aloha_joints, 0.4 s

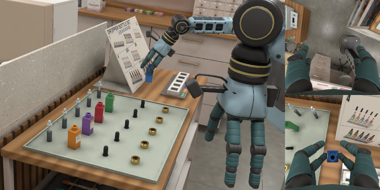R joints 88 112 -92 114 -98 57 -75, 406 -541 1004, 50 -9 -86, -19 -98 0, 36, tips 19 -26 131, 19 26 131, -19 21 131, -19 -21 131. L joints 158 85 -129 111 -74 115 -62, 358 403 1162, 0 0 -100, 0 -100 0, 112, tips 19 66 131, 19 -66 131, -19 -66 131, -19 66 131. Torso joints 724. Base. Camera 564 903 1459, -10 -92 -38, -99 6 10
[2.760, 1.486, -2.251, 1.946, -1.290, 2.008, -1.080, 1.00, 0.019, 0.066, 0.131, 0.019, -0.066, 0.131, -0.019, -0.066, 0.131, -0.019, 0.066, 0.131, 1.537, 1.963, -1.602, 1.991, -1.715, 0.993, -1.314, 0.32, 0.019, -0.026, 0.131, 0.019, 0.026, 0.131, -0.019, 0.021, 0.131, -0.019, -0.021, 0.131, 0.724, 0.000, 0.000, 0.000]

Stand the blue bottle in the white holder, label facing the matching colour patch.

[2.759, 1.486, -2.252, 1.946, -1.291, 2.006, -1.081, 1.00, 0.019, 0.066, 0.131, 0.019, -0.066, 0.131, -0.019, -0.066, 0.131, -0.019, 0.066, 0.131, 1.580, 2.199, -1.614, 1.882, -1.557, 1.012, -1.626, 0.32, 0.019, -0.027, 0.131, 0.019, 0.026, 0.131, -0.019, 0.009, 0.128, -0.019, -0.009, 0.128, 0.724, 0.000, 0.000, 0.000]
